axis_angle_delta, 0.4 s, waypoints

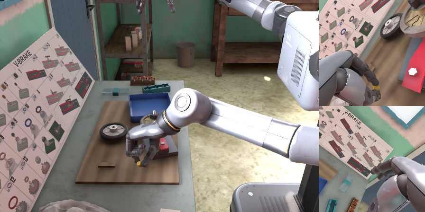R 575 -193 332, 0 0 -100, 100 0 0, 96, tips 17 -13 122, 29 106 123, 6 107 125, -18 107 121. L 603 306 45, 18 17 -97, -94 31 -12, 0, tips 17 -34 124, 24 -57 125, 6 -44 68, -13 -41 61. Camera 522 952 581, 4 -87 -49, -100 -3 -1

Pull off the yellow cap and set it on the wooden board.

right position: 0.0 0.0 0.0
left position: -0.2 -0.1 -0.3; rotation: 0.88 -0.42 -0.23 16.3; gripper: 0.0; thumb: 0.2 -0.4 -0.1; index: 0.0 0.4 -0.1; middle: 0.0 0.0 -0.1; ring: 0.0 0.0 0.0
